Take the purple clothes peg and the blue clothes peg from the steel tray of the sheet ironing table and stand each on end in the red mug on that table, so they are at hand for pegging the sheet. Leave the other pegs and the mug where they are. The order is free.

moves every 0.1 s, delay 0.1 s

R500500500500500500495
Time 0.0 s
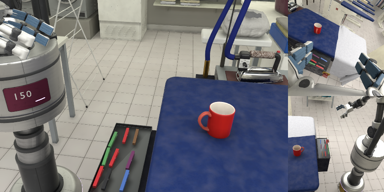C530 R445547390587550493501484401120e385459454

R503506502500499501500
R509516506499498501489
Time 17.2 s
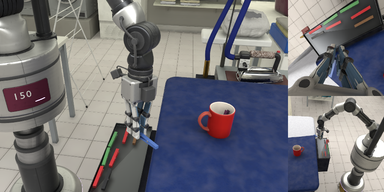C530 R496613407494599490572511568010e448494445

R516485512496470505500
R517487513495470505500
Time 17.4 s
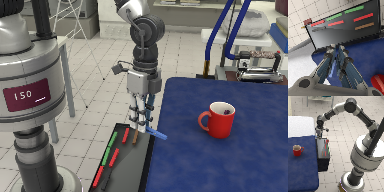C530 R499610410493599486555516582010e449493448

R518488514495470505500
R519490514495470506500
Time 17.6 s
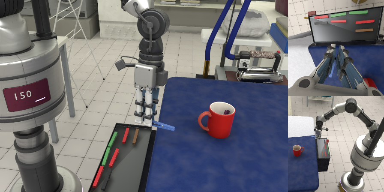C530 R501608412493598482541519589010e449492450

R520491515495470506500
R520493515494471506500
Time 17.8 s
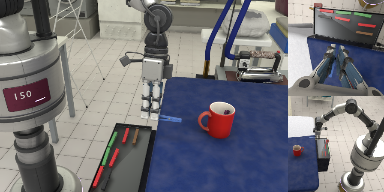C530 R506605415493597476515525596010e451492455

R520493515494471506500
R520493515494471507500
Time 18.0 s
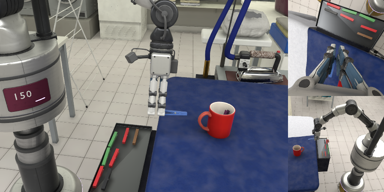C530 R511604418495595471493529595010e453492459

R520494515493471508500
R521494516493471508500
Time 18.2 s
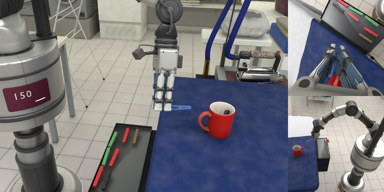C530 R514603421496594467478531592010e454493461

R521494516493471508500
R520493515492471508500
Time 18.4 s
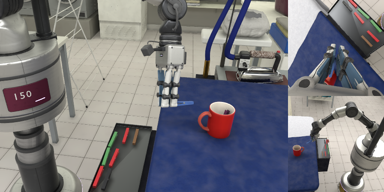C530 R519601425498592461452534581010e456494466

R521493515491471508500
R521493516491472509500
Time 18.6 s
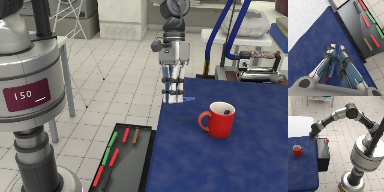C530 R523600428502589455435535567010e457495469

R521494517491473509500
R521494516490473510500
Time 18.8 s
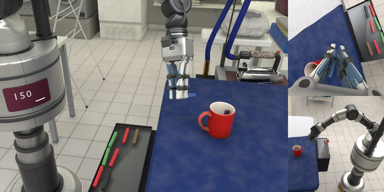C530 R528598431505587450421534551010e458496472

R521493516489473510500
R522493516489473510500
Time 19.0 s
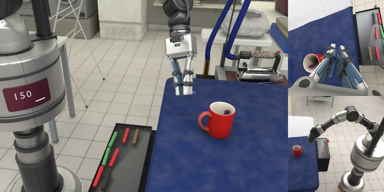C530 R532597434509583445410530532010e459497476

R522493517488473510500
R522493516487474510500
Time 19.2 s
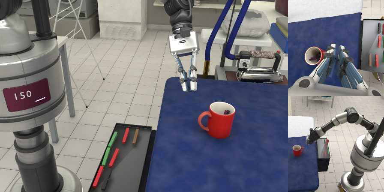C530 R537595437514580441404525511010e460498479

R523492517487474510500
R523492518487475510500
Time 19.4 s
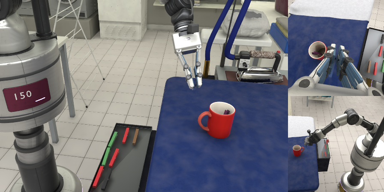C530 R540594440518576438402520496010e461499481

R524493519487478509500
R525493519489483507500
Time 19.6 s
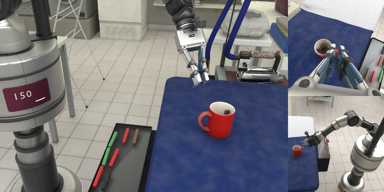C530 R546592444525571434404509473010e462502485

R521494516493490505500
R515495511497495502500
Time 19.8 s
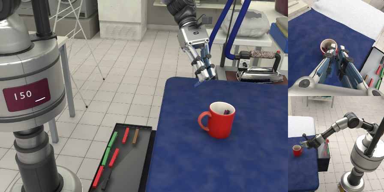C530 R551591448529567432407502462010e463505487

R508497506
R503499503
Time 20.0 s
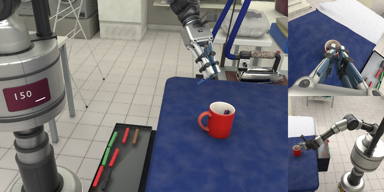C530 R554590450530567432408500460010e464506488

hold
R500500500
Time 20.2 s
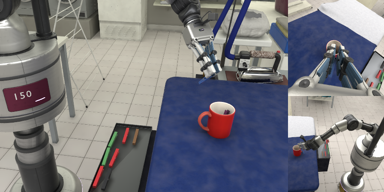C530 R554590451530567432408500460010e464506488

hold
R502499495498500500500
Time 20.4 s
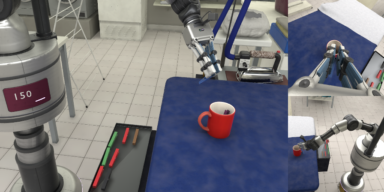C530 R554590451530567432408500460010e464506488

R505499487495500498500
R508499481491500496500
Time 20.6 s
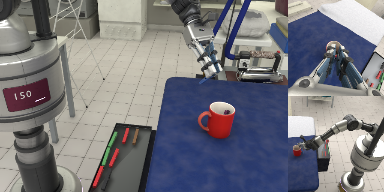C530 R555590449530565431408500460010e464506488

R509498479487500494500
R509498480484500493500
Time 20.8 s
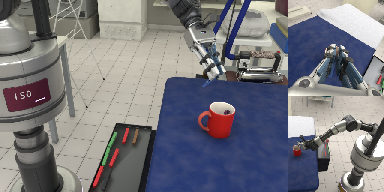C530 R556589445532559426408500460010e465508487

R508498481483500492500
R509500480484499492500
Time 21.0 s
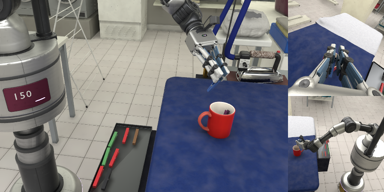C530 R558589441535549420408500460010e467512487

R511503476486499493500
R510513477490500495500
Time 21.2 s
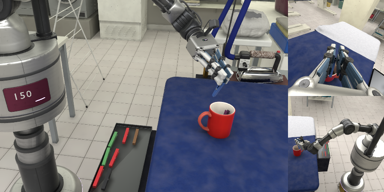C530 R561589435538536415409500460010e469519486

R507528483495500498500
R504537492
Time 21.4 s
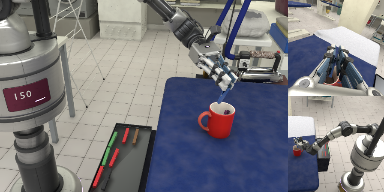C530 R562594431538531413408500460010e471527485

R502537497
R500532498
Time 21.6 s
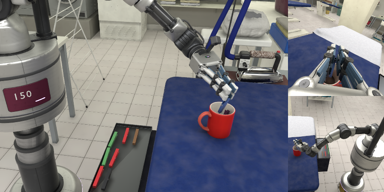C530 R563600430538531413408500460010e471530484

R500525498
R501519498
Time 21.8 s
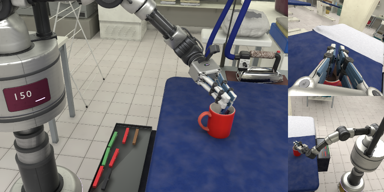C530 R563607430538531413408500460010e472538484

R501514499500500500500
R500509499
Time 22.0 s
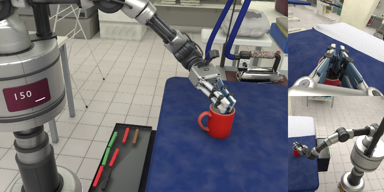C530 R563610430538531413408500460010e472542484

R500506500
R500503500500500500510
